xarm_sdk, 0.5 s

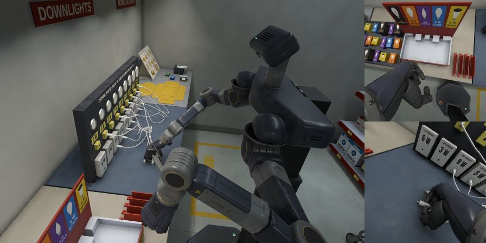R 496 -157 1, -2 20 -98, 99 11 0, 0, tips 17 35 105, 19 56 106, 7 44 71, -10 41 63, -21 39 57. L 355 384 301, -27 -51 -82, -69 -49 53, 11, tips 18 -29 106, 18 -66 107, 6 -44 74, -10 -40 66, -21 -39 60. Base. Camera 312 802 850, 4 -86 -50, -99 -9 8
right.set_servo_cartesian([495.9, -157.2, 0.6, -179.8, -11.7, 96.0])
right.set_gripper_position(0)
right.move_thumb(17.3, 35.1, 105.2)
right.move_index(19.0, 56.1, 106.3)
right.move_middle(6.7, 43.8, 71.4)
right.move_ring(-9.7, 40.5, 63.2)
right.move_little(-20.9, 39.0, 57.3)
left.set_servo_cartesian([355.3, 384.0, 300.6, 146.9, -12.6, -46.8])
left.set_gripper_position(97)
left.move_thumb(17.9, -28.8, 106.0)
left.move_index(17.7, -65.6, 107.5)
left.move_middle(6.5, -43.9, 74.3)
left.move_ring(-9.6, -40.0, 65.9)
left.move_little(-21.4, -39.2, 59.9)
base.move(0.0, 0.0, 0.0)

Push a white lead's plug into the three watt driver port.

right.set_servo_cartesian([504.5, -154.9, 41.1, -179.2, -12.6, 90.2])
right.move_thumb(21.4, 60.4, 87.9)
right.move_index(24.7, 32.4, 88.9)
right.move_middle(6.8, 43.9, 65.6)
right.move_ring(-9.6, 40.4, 58.5)
right.move_little(-20.6, 39.0, 53.7)
left.set_servo_cartesian([355.3, 383.9, 300.7, 146.9, -12.7, -46.8])
left.set_gripper_position(99)
left.move_thumb(18.2, -28.6, 106.3)
left.move_index(17.2, -65.8, 107.8)
left.move_middle(6.6, -43.9, 73.8)
left.move_ring(-9.7, -40.6, 66.4)
left.move_little(-21.2, -39.2, 60.0)
base.move(0.1, 0.0, 0.0)
